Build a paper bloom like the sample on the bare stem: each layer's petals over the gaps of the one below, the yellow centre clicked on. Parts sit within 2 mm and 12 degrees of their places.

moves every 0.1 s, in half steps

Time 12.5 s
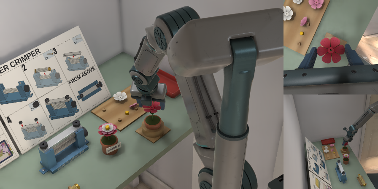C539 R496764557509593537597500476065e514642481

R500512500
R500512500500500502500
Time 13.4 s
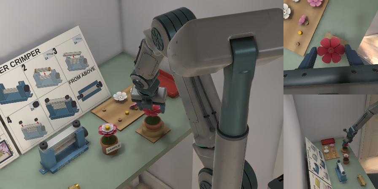C539 R496768557508593537597501476065e512644483

R500500500500500500511
hold
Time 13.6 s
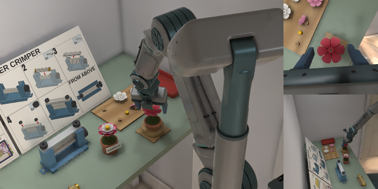C539 R496768557508593537597501476076e512644483

hold
R500496500
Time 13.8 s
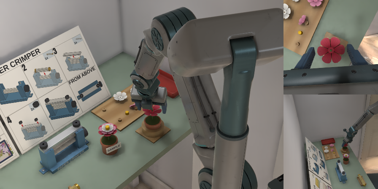C539 R496768557508593537597501476076e512644483

R500488500
R502474502
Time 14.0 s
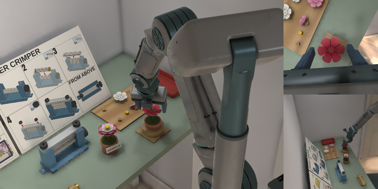C539 R496765557508593537597501476076e513643482

R501458506
R500456531500500500494
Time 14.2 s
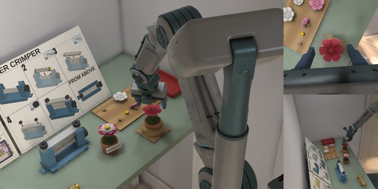C539 R496761558508593537597501476076e515642481

R501472566
R501500592
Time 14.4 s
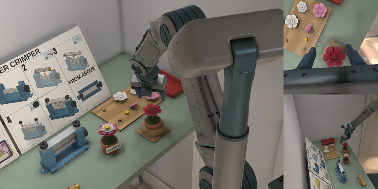C539 R496759565508593537597501476070e517643483

R501526602
R501540604498502498500
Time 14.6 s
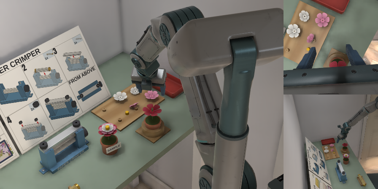C539 R495763576508593536597501476070e517647491

R499548602
R500552600500500500500
